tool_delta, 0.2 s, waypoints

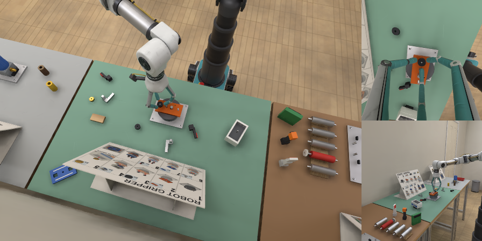R -70 789 414, 0 100 0, 59 0 81, 30, tips 0 -22 200, 19 11 199, -19 11 200. Base. Camera 875, 2 92 39, 100 -2 0

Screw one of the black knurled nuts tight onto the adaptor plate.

R501500501500500434499t500500500i500499500m500500500 B500500500
